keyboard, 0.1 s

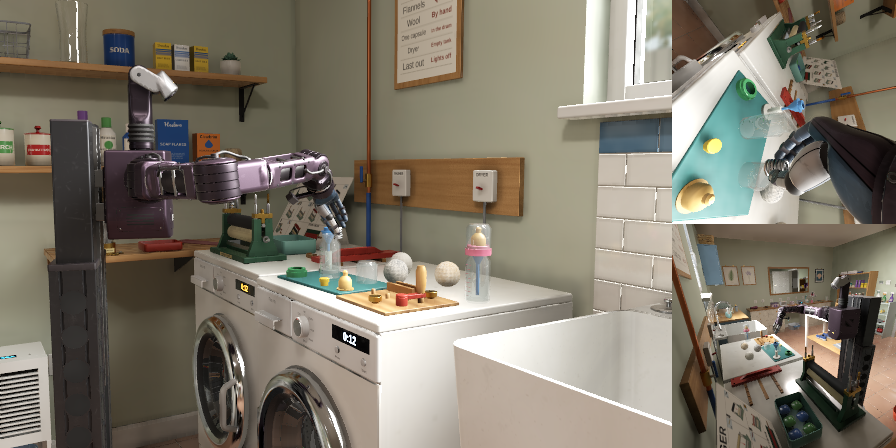R -2 157 1538, 46 88 9, -17 -1 99, 14, tips 13 26 104, 18 51 105, 3 53 105, -11 45 102, -24 47 91. Base. Camera 1157, 0 9 100, 100 0 0

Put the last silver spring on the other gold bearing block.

> a11 r7 w25 q2 x14
